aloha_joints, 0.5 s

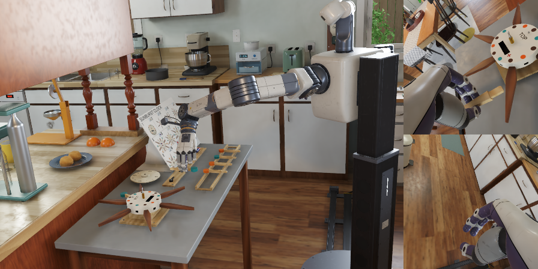R joints 89 71 -93 127 55 -68 63, 499 -270 1016, 0 0 -100, 100 1 0, 17, tips 15 31 124, 24 63 126, 6 64 125, -10 40 66, -21 39 60. L joints 46 99 -69 96 67 -93 135, 284 685 945, 1 0 -100, 69 -72 1, 6, tips 15 -35 124, 24 -56 125, 7 -56 125, -10 -43 56, -22 -42 51. Torso joints 730. Base. Camera -1082 1573 1593, 77 -56 -30, -60 -79 -8
[0.811, 1.733, -1.199, 1.673, 1.176, -1.623, 2.363, 0.06, 0.015, -0.035, 0.124, 0.024, -0.056, 0.125, 0.007, -0.056, 0.125, -0.010, -0.043, 0.056, -0.022, -0.042, 0.051, 1.550, 1.241, -1.615, 2.217, 0.960, -1.181, 1.101, 0.18, 0.015, 0.031, 0.124, 0.024, 0.063, 0.126, 0.006, 0.064, 0.125, -0.010, 0.040, 0.066, -0.021, 0.039, 0.060, 0.730, 0.000, 0.000, 0.000]

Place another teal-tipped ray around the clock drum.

[0.724, 1.582, -1.294, 1.242, 1.330, -1.515, 2.455, 0.00, 0.017, -0.050, 0.118, 0.022, -0.047, 0.122, 0.006, -0.049, 0.121, -0.010, -0.042, 0.056, -0.021, -0.042, 0.051, 1.550, 1.243, -1.615, 2.218, 0.960, -1.180, 1.100, 0.18, 0.015, 0.031, 0.124, 0.024, 0.063, 0.126, 0.006, 0.064, 0.125, -0.010, 0.040, 0.066, -0.021, 0.039, 0.060, 0.730, 0.000, 0.000, 0.000]
